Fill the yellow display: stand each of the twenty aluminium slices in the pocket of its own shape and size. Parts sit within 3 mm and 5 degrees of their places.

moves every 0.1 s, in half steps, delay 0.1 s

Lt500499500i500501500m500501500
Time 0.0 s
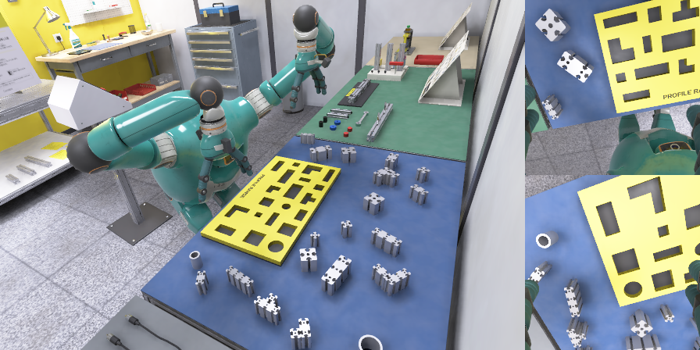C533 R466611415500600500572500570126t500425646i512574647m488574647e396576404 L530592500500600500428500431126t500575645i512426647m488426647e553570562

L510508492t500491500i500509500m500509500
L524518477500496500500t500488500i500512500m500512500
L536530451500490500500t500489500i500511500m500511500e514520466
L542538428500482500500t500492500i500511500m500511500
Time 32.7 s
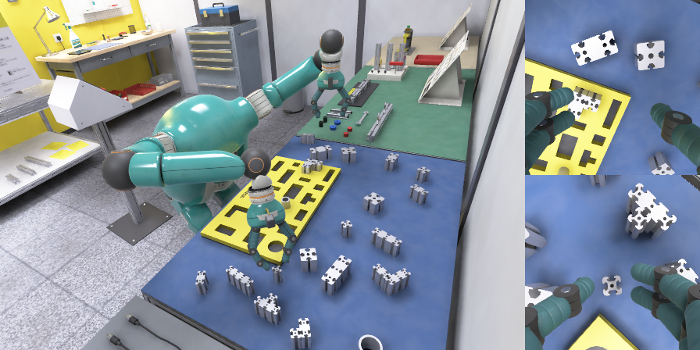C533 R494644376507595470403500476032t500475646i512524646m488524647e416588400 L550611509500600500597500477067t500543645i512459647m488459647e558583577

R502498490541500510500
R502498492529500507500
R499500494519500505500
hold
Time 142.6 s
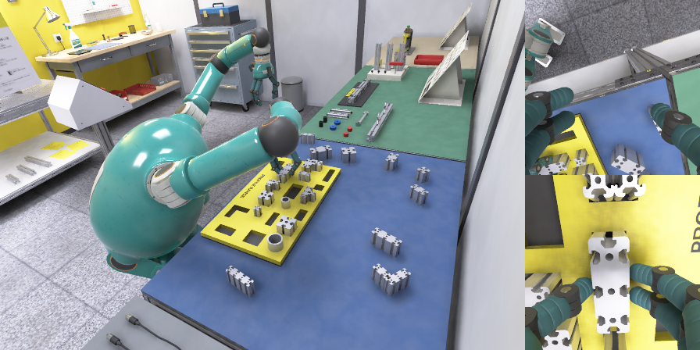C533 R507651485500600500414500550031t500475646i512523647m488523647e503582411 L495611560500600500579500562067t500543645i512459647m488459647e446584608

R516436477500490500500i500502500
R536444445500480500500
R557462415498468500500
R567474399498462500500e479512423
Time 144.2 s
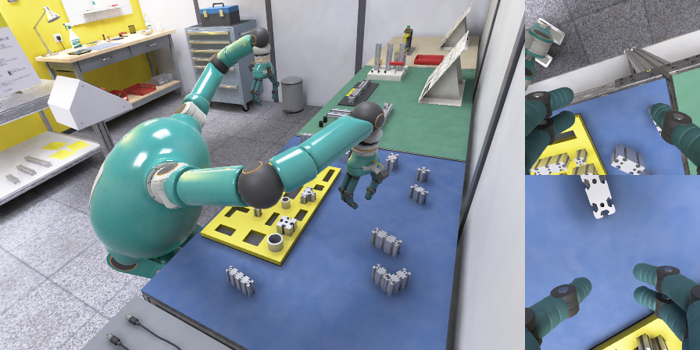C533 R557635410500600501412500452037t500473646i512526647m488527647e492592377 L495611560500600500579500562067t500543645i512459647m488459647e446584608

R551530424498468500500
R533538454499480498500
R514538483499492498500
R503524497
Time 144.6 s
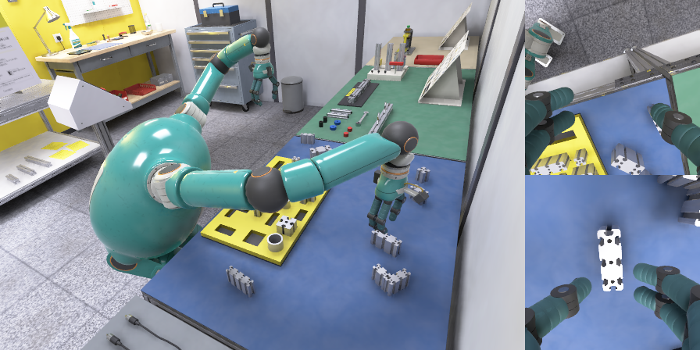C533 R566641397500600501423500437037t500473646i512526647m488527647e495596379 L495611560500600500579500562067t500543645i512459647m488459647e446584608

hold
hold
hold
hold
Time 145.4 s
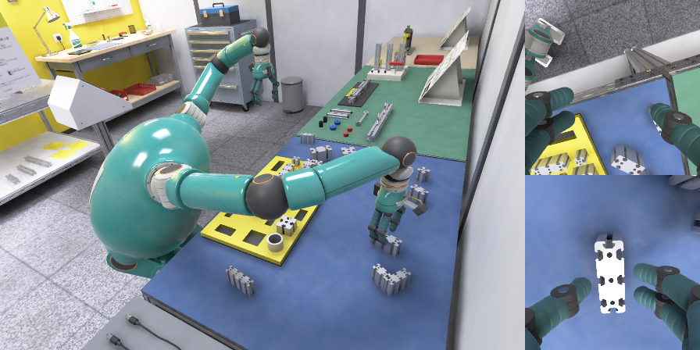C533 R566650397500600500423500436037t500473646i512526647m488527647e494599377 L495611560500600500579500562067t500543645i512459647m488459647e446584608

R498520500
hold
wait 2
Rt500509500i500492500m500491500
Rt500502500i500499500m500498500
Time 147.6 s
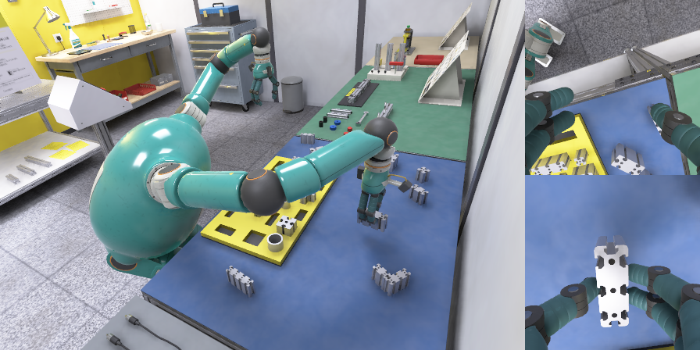C533 R556639413501600500445500417020t500482645i512519646m488518646e492593376 L495611560500600500579500562067t500543645i512459647m488459647e446583608

R435478610501446502500
R433482612502444500500
R435484610502444500500
R435486612501444502500
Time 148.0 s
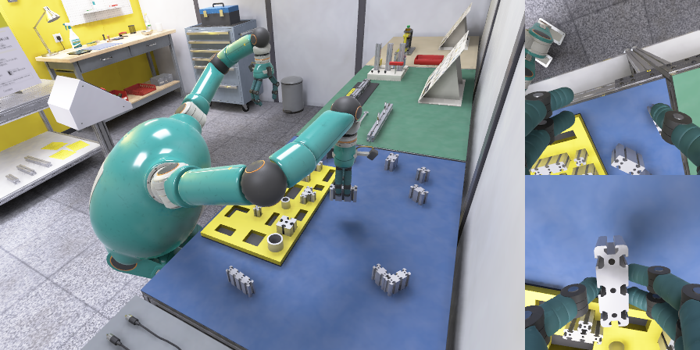C533 R544635434501600500478500402020t500482645i512519646m488518646e493591379 L495611560500600500579500562067t500543645i512459647m488459647e446583608

R435490610500446502500e523484549
R435494610500444500500e524484555
R435496610502444500500e526488564
R433500612501444502500e527492570
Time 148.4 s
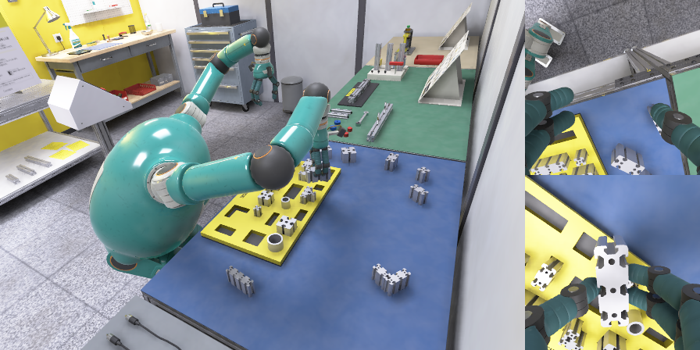C533 R529633457501600500520500402020t500482645i512519646m488518646e498588390 L495611560500600500579500562067t500543645i512459647m488459647e446583608

R435502610502444500500e526494580
R435506610502444500500e523494586
R433512610502446500500
R434518608500446500500
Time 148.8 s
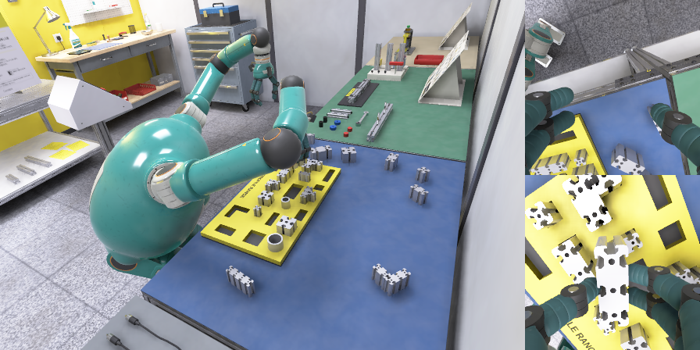C533 R515634481500600500559500419020t500482645i512519646m488518646e504586408 L495611560500600500579500562067t500543645i512459647m488459647e446583608

R442530597500452500500
R455542578502462500500
R471546546502476500500
R487540520502490500500
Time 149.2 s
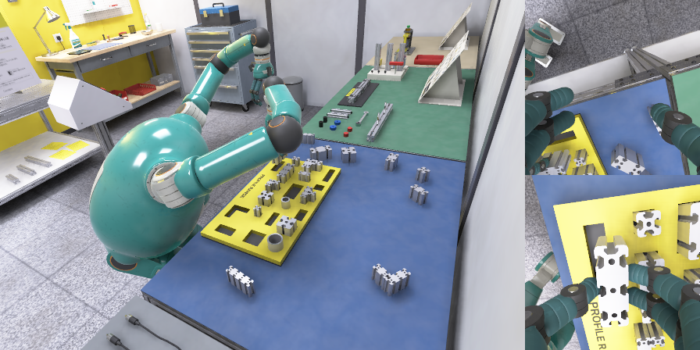C533 R502640502500600500583500445020t500482645i512519646m488518646e507589427 L495611560500600500579500562067t500543645i512459647m488459647e446583608

R497526503
hold
hold
hold
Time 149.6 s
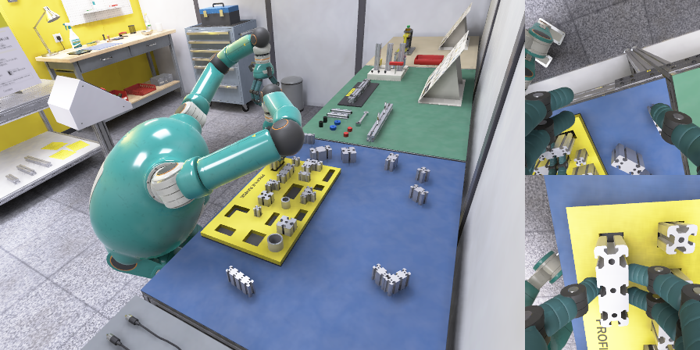C533 R500646504500600500586500449020t500482645i512519646m488518646e508592429 L495611560500600500579500562067t500543645i512459647m488459647e446583608

R500500500500498500500
R500504502498498500500
R500508502497498497500
R501510502
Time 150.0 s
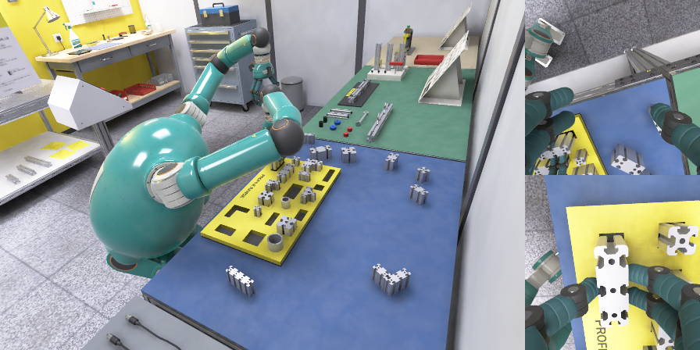C533 R500647504500600499586500449020t500482645i512519646m488518646e508592430 L495611560500600500579500562067t500543645i512459647m488459647e446583608

R500510500
R500512500
R500512500
R500512500
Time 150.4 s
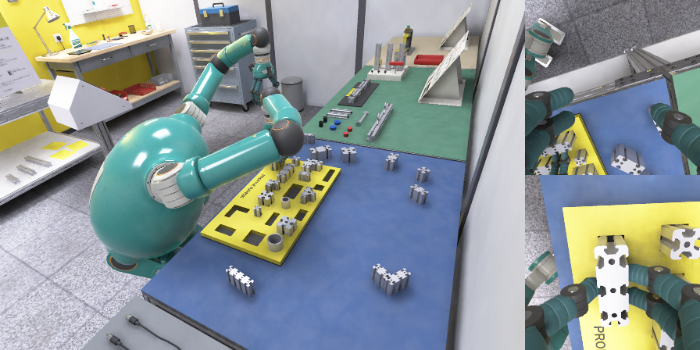C533 R500649504501600499586498450020t500482645i512519646m488518646e508593431 L495611560500600500579500562067t500543645i512459647m488459647e446583608

R500510500
R500510500
R500510500e500500500
Re498494500
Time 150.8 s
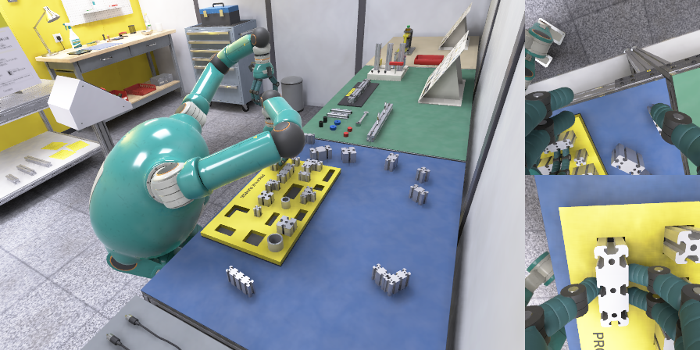C533 R500652504501600499586498450020t500482645i512518646m488518646e508594431 L495611560500600500579500562067t500543645i512459647m488459647e446583608

hold
R500502500
hold
Rt500509497i500493498m500493498
Rt500502500i500498500m500498500
R500500500t500499500i500501500m500501500
R500498500t500498500i500502500m500502500
R500494500t500497500i500503500m500503500
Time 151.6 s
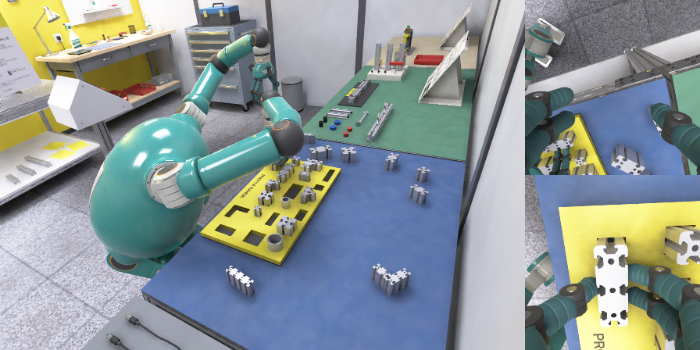C533 R500652504501600499586498450024t500479646i512520646m488520647e508593431 L495611560500600500579500562067t500543645i512459647m488459647e446583608

R500484500t500495500i500505500m500505500
R503466497t500486500i500513500m500513500
R505444489t500480500i500520500m500520500
R511432472500504500500t500483500m500517500
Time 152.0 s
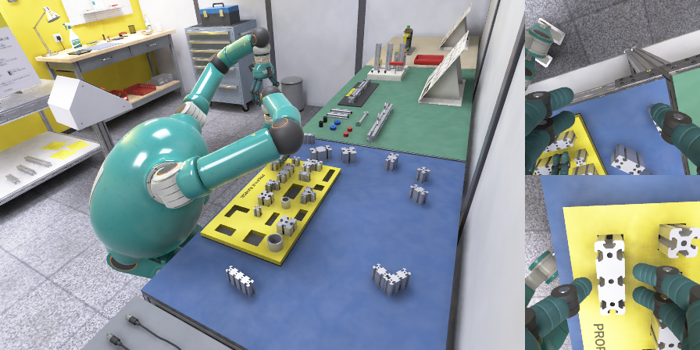C533 R501647504501600499586498450042t500470646i512529647m488528647e508592430 L495611560500600500579500562067t500543645i512459647m488459647e446583608

R527438437500508500500
R541452405500512500500
R545466387500514500500i500502500e485492396
R545476385500514502500e479496396
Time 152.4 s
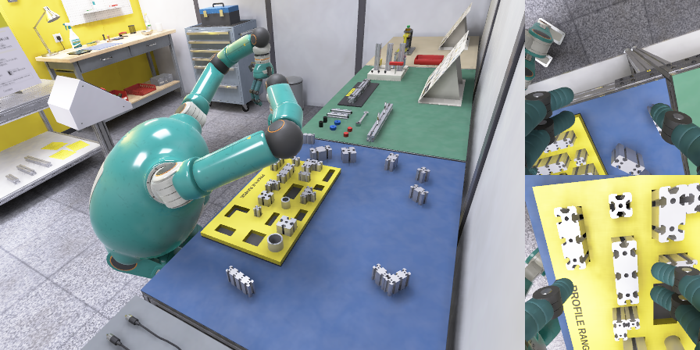C533 R507634489501600500583499444068t500457646i512542647m488542647e506587417 L495611560500600500579500562067t500543645i512459647m488459647e446583608

R548482384500514502500e474502399
R548486384498514500500
R548490384498514500500
R546492383498514500500
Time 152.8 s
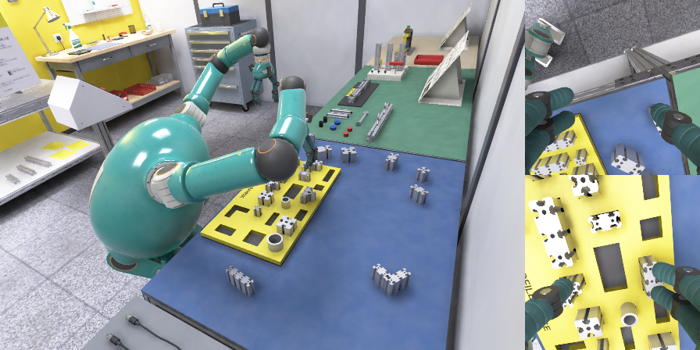C533 R519630460500600500576499435069t500456646i512542647m488542647e499588390 L495611560500600500579500562067t500543645i512459647m488459647e446583608

R548494384500516500500
R548496384500516500500e456508432
R548496384498514500500
R546498383498514500500
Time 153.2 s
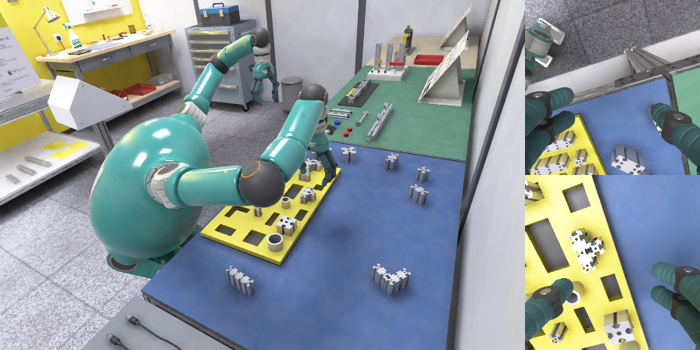C533 R528629438500600500569500427069t500456646i512542647m488542647e492590378 L495611560500600500579500562067t500543645i512459647m488459647e446583608

R546502383498514500500
R548504384498514500500
R548504384500514500500
R548506384500516500500e476504478
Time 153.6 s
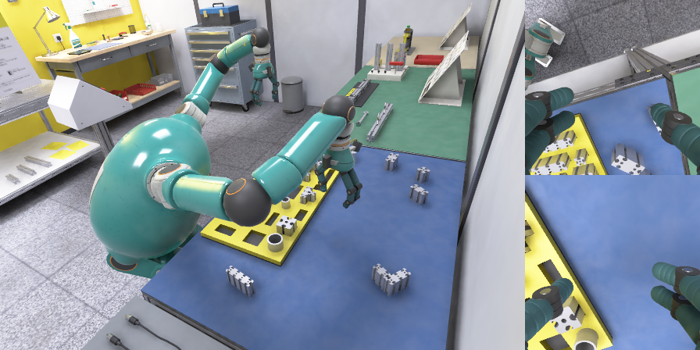C533 R539630413500600500561500421069t500456646i512542647m488542647e485593368 L495611560500600500579500562067t500543645i512459647m488459647e446584608

R546510383498516500500
R545514385499514498500
R545522385498514500500
R545526389498514500500
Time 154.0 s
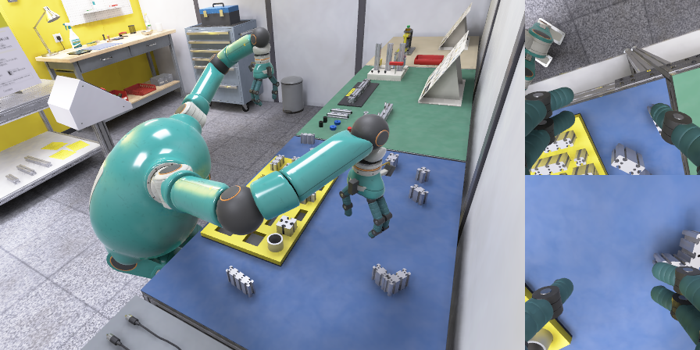C533 R550633385499600501550501413069t500456646i512542647m488542647e482596364 L495611560500600500579500562067t500543645i512459647m488459647e446584608

R539536402498512500500
R532544425498508500500
R518546459499504498500
R507540487499502498500
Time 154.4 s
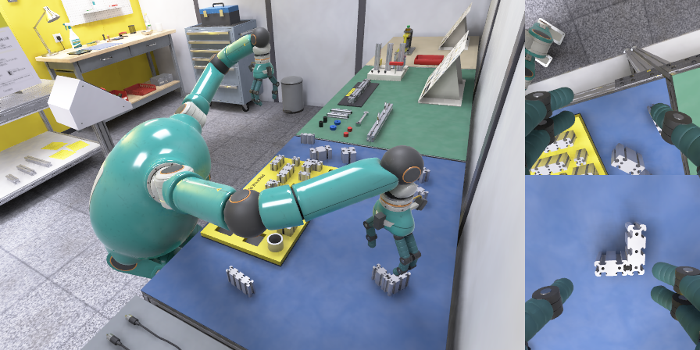C533 R557641369499600501544501410069t500456646i512542647m488542647e484599365 L495611560500600500579500562067t500543645i512459647m488459647e446584608

R500522498
hold
hold
R502522500
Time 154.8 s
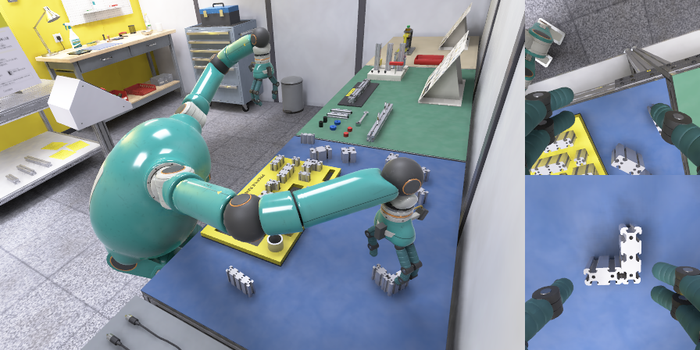C533 R557644368500600500544500410069t500456646i512542647m488542647e484600365 L495611560500600500579500562067t500543645i512459647m488459647e446584608

R502542500
R500544500
R500534502e497504495
R500518502e499500498
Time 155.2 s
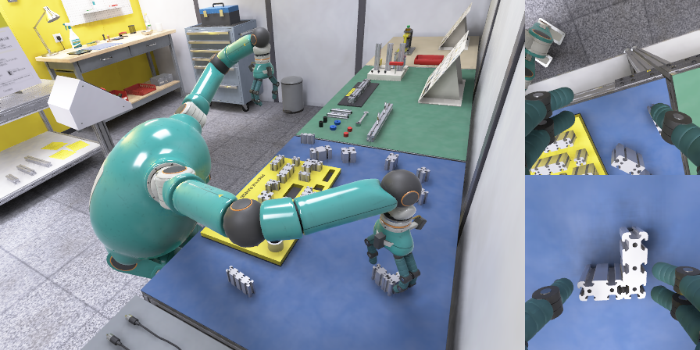C533 R557652368500600500544500410069t500456646i512542647m488542647e483603364 L495611560500600500579500562067t500543645i512459647m488459647e446584608

Re498498500
R500502500
hold
Rt500504500i500496500m500496500
